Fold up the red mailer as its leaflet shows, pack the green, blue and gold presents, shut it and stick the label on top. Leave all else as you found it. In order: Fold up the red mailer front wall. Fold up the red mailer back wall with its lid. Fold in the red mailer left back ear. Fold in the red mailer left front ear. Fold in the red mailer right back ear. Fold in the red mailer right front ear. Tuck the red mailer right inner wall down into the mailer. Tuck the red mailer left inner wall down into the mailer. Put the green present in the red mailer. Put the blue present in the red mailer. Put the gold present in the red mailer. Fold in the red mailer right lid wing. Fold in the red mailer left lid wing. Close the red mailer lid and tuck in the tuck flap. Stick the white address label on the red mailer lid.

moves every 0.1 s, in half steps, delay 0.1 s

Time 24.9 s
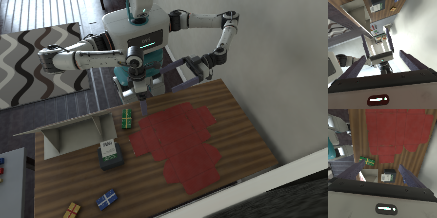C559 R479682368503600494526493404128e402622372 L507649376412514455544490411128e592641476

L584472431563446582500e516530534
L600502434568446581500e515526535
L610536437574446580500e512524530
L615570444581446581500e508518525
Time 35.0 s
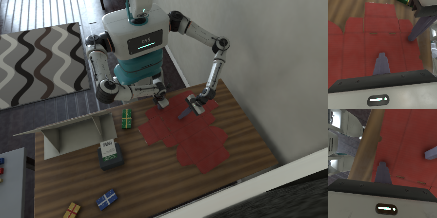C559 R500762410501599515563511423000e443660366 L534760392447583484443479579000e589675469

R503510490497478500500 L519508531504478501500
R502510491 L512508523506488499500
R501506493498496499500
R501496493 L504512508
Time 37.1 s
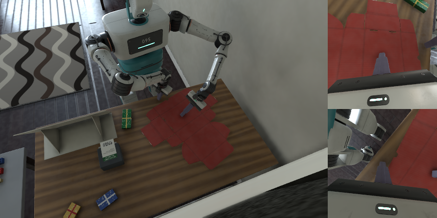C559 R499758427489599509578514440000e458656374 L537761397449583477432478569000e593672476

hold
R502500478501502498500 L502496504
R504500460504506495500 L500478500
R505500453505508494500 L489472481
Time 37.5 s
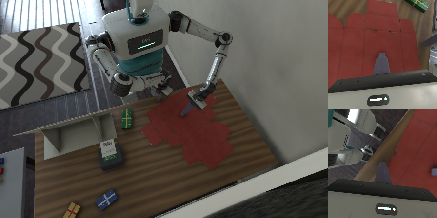C559 R499758424490599510578514439000e457656374 L537760397450583478432477569000e593671476

R505498455503508493500 L479482465
R505498453503508493500 L477494456
R506502454503506493500 L478500454
R505514463504504495500 L478506457
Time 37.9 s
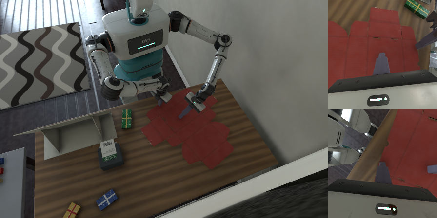C559 R500757414496599514575512435000e448657368 L533756389450584478432477569000e591671471

R503526474501502498500 L480512461
R501530486 L489524476e483510473
R501526496 L496530492
R500516500 L500520497
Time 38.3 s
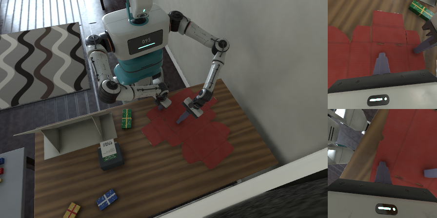C559 R501762409498599515574512434000e444660367 L530760382450584478432477569000e586673463

L500512500
L504512508
L507510516
R498514499 L515512530
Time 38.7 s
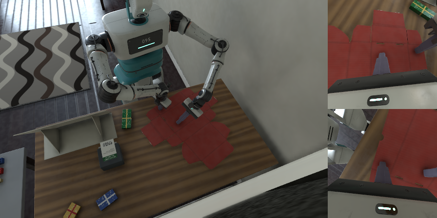C559 R501762409498599514574511434000e445660367 L530760382450583477432478569000e586674463

L521512540
R498514496 L523514547
L523514547
R498514493 L523514547
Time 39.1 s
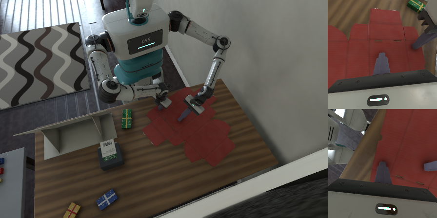C559 R501762409498599515574511434000e444660367 L533760388449583476431479570000e589673468

L522514546
R498514493 L519514541
L516514534
L513514526
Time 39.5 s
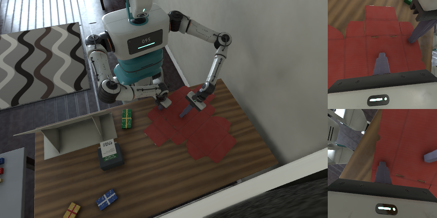C559 R501762409498599515574511434000e444660367 L536760395449583475431479570000e592673475

R498512493
R497500495 L506516512
R497488497 L504516511
R496480517497498503500 L504518511
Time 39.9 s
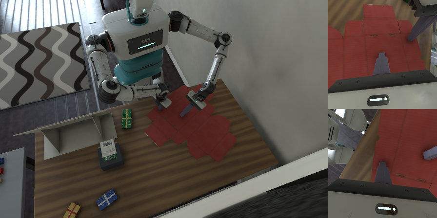C559 R501761409498599515574511434000e444660367 L537761396449583476432478570000e593673477

R497480542496494505500e531480512 L504520511
R494488555494492508500e546484519 Le498498493
R495496557495492509500e552492524
R496500559497492507500
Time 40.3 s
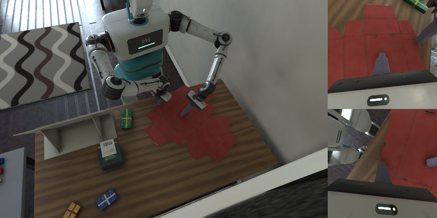C559 R500758418494599511577512437000e449657369 L537761396449583476432478570000e593672477

R494502555497494507500
R498500534496496505500
R500500513499498502500
R500500500
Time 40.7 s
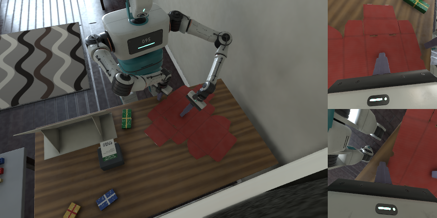C559 R499758427489599508578513439000e459657374 L537761396449583476432478570000e593672476

hold
hold
L504518511
R501500498e497504497 Le502510501
Re494508498 Le503514503
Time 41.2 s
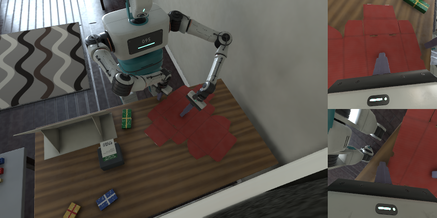C559 R498758427489599508578514439000e459657374 L537761396449583476432478570000e593672476

Re494512498 Le503518505
Re494512498 Le503520505
Re493514497 Le503520505
Re494514498 Le503520505
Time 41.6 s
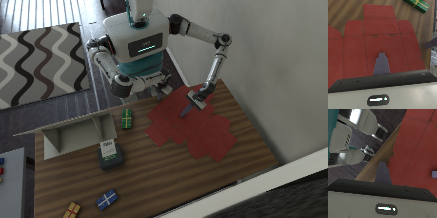C559 R499758427489599508578513439000e457659374 L537761396449583476432478569000e594675478

Re494512498 Le503520505
Re493514499 Le502520504
Re494514501 L504520511e502518504
R500502500 Le502512501
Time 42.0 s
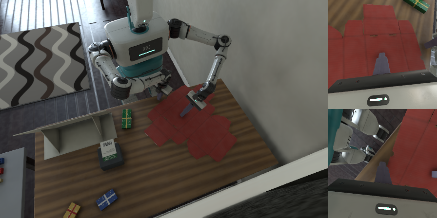C559 R499758427489599508578513439000e456662373 L537761396449583476432478569000e594679479

hold
hold
hold
hold
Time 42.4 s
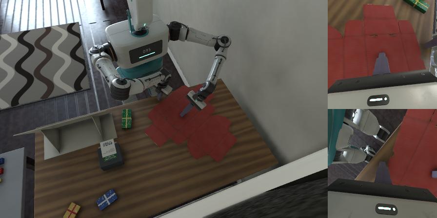C559 R498758427489599508578514439000e455663373 L537761396449583476432478570000e595680479

R507512501500506500500
R513520503500512500500
R513524506502516501500
R515522504500516500500
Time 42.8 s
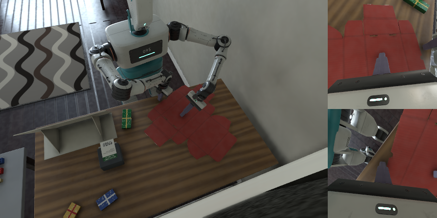C559 R500761428490599509575514435000e456665374 L537761396449583476432478570000e595680479

R513514497
R511506493500502500500
R513504487
R514504486
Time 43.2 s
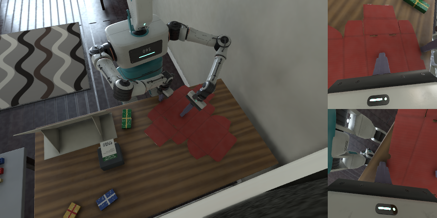C559 R502763428490599510571514431000e458667374 L537761396449583476431478570000e595680479

R509502489
R509498489
R509492489
R509486492
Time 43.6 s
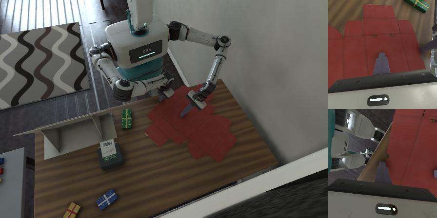C559 R503762427489599510571515431000e458668374 L537761396449583476431478570000e595680479

R510478490
R513470487498500496500
R518462481499500489500
R524456473499502479500e463468485
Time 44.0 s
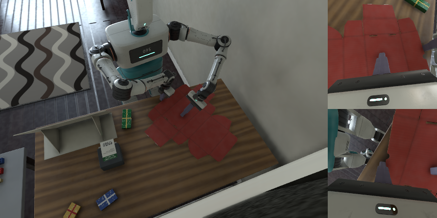C559 R503757427490599511571515431000e457666374 L538761396450583476431479569000e595680480

R533456465501508467500e441464478 L497520510
R540462460500518462500e433478474
R537474463500538472500e447486480
R531488468503556484500e472488493
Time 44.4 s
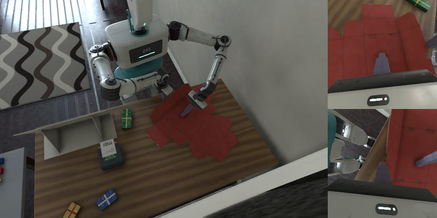C559 R508749422512598513565502424000e446660369 L538761396451583475431479569000e595680480

R525498472505566494500
R523502472503568497500
R521504471503568497500
R518508468504566495500
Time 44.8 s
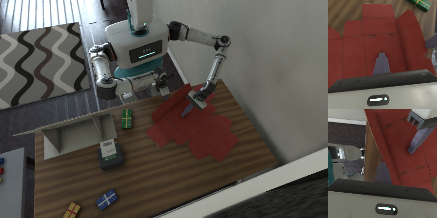C559 R512746420521597509524504403000e442658368 L538761396451583475431480569000e595680480

R518510468503566497500
R519512464500568500500e522494510
R520518462495568503500e536488516
R520524465492568507540e551494523
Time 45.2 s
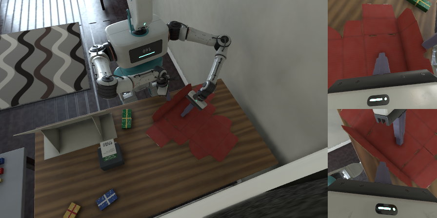C559 R516744416525597501476508403000e444656369 L538761396451583475431480569000e595680479

R530530473491568505540e564500532
R539536483490564502540
R545544498491544498540
R549548516495522493540
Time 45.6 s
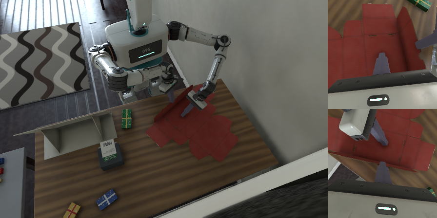C559 R521743411518597481434498425001e455652376 L538761396451584476431480569000e595680479

R504504498500500500500 L504504498500500500500
R494500498502496504479 L505506494499500502500
L505504494
R501506498
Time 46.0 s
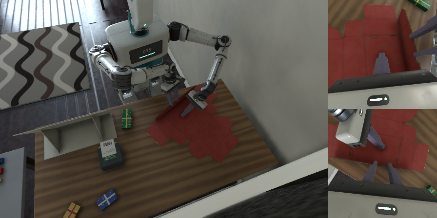C559 R523743410518596477430496428036e458651379 L539760396451584476431479569000e595680480

R495508493 L500506500
R492508491499500502518 L499506502
L499508502
L500514503
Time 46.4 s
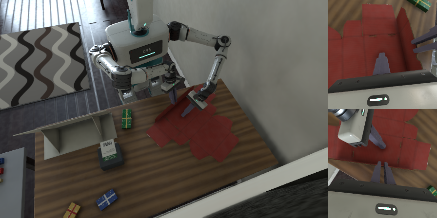C559 R523742410518596478430497428012e458651379 L539760396451584476431479569000e595680480

R497500503 L500518503
R499492520500500503540 L500522503
R495490535503500505540 L500524503
R489498548512502510540
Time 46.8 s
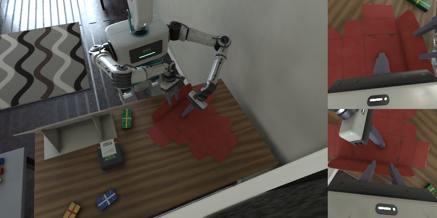C559 R522741412516596477430495429062e458650379 L539761396450583475431479569000e595680480

R488506557520502514540 L500524503
R489510558521502515500
R488510560521502515500
R488510560521502515500
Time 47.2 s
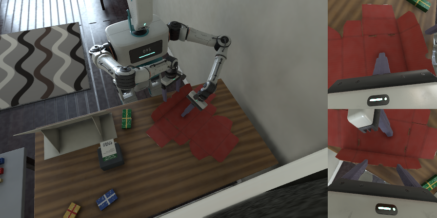C559 R519742425506599490429498429110e462653381 L539761396450583475431479569000e595680480

R490508544516502513500
R498504519508502506500
hold
hold
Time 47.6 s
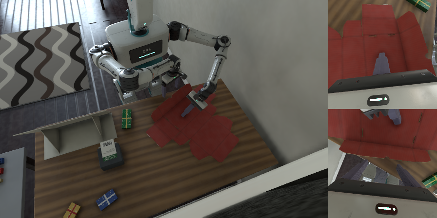C559 R517743432499600499428499430110e465658382 L539761396450583475431479569000e595680480

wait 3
R501504496
Re500492503
hold
hold
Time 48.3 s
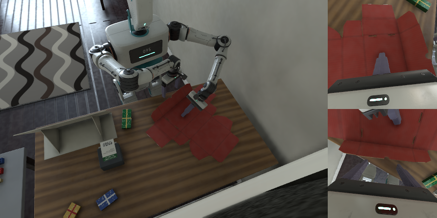C559 R517743432499600499428499430110e465657382 L539761396450583475431479569000e595680480

R500504497
R497518495500498500500
R495532493
R497540495500498500500
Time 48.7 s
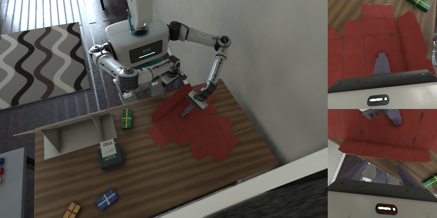C559 R517745432499600499429499430110e465657382 L539761396450583475431479569000e595680480

R501540496
R506534492500498500500
R511522486
R517504483498500499500
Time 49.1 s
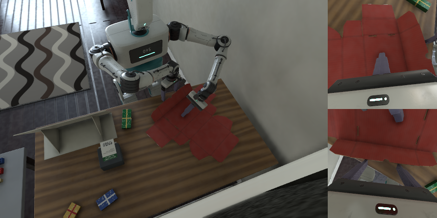C559 R517753430499600499430499429110e466662381 L539761396450583475431479569000e595680480

R524488476495500496500
R532484467494500495500
R537484461493500492500
R538490459487500487500
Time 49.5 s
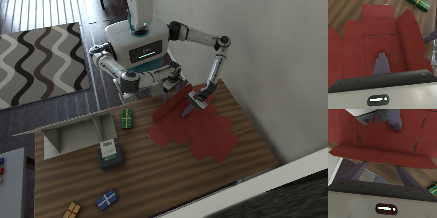C559 R521751426502600497430499428110e466661381 L539761396450583475431479569000e595680480

R538494459483500483500
R536500462483500483500e504480508
R535506464483500483500
R531514468484500485500
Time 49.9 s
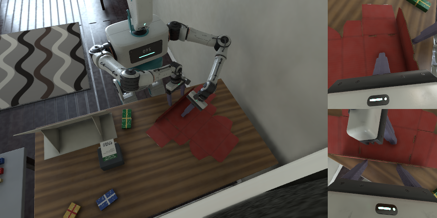C559 R529749419512598486430499428110e466658382 L539761396450583475431479569000e595680480

R525518472486502486500
R519520477489502488500
R515520481492502491500
R511518486494502495500
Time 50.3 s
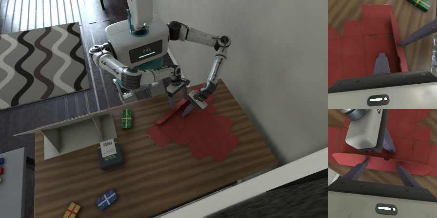C559 R534753414523595477431499428110e468658384 L539761396450583475431479569000e595680480

R507518488495502496500
R507522488495502496500
R507524488
hold
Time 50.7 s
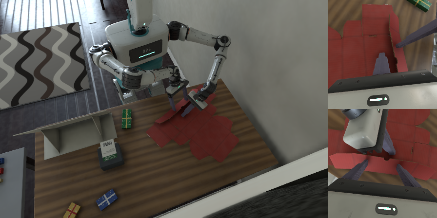C559 R535754413527592473431499428110e468659384 L539761396451583475431480569000e595680480

hold
hold
R503516493
hold
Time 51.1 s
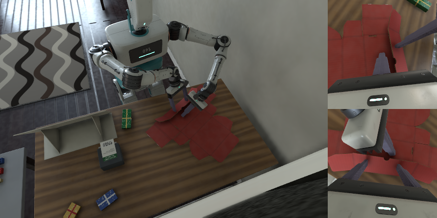C559 R536755412528592473431499428110e469659384 L539761396451583475431480569000e595680480

hold
hold
hold
hold
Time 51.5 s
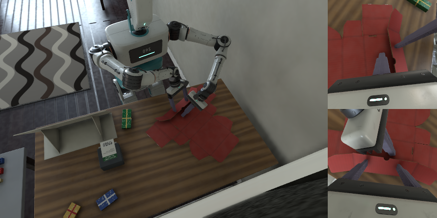C559 R536755412528592473431499428110e469659384 L539761396450583475431480569000e595680480

hold
L499524504 B500500499
R503512500 L500524510 B502500497
R499512507499500502500 L497524516503498500500 B505500494
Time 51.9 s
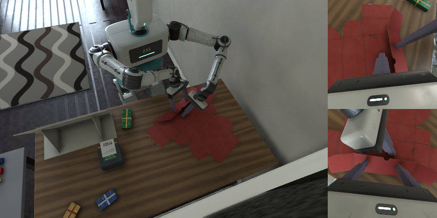C559 R536755412528592473431499428110e469659384 L539761396451583475431480569000e595680480

R498512512 L496524520 B507499491
R497514507 L493524518 B507499491
R496514502502502504500 L492524509 B505500494
R498514499502502504500 L495524506502498501500
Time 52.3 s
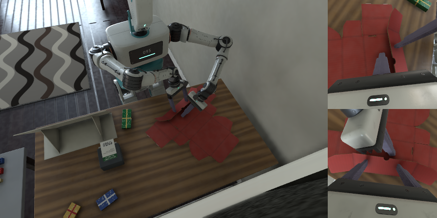C559 R536755411528592472430500429110e469659383 L538761395451584476432480570000e597680477

R501514498 L501524506
R503512500500500503500 L502524507
hold
R504512501 L502524510
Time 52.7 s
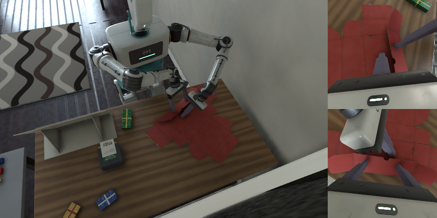C559 R536755411528592472430500429110e469660383 L538761395450583475431480570000e597680478

L502524510504498498500
hold
L502524510504500498500
hold
